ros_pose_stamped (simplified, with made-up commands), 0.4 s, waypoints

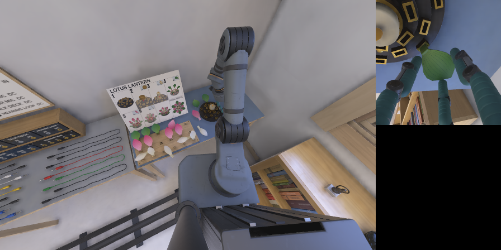R 510 -141 54, -4 -42 -91, 99 -17 4, 55. Base. Head -4 61. Camera 5 164 759, 48 -3 -87, -7 -100 0
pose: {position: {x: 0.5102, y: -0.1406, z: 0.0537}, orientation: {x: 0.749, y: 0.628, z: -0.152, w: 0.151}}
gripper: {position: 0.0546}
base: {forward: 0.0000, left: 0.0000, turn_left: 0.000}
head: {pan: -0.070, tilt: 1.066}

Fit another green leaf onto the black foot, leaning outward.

pose: {position: {x: 0.5106, y: -0.1418, z: 0.0492}, orientation: {x: 0.750, y: 0.629, z: -0.146, w: 0.145}}
gripper: {position: 0.0679}
head: {pan: -0.073, tilt: 1.065}
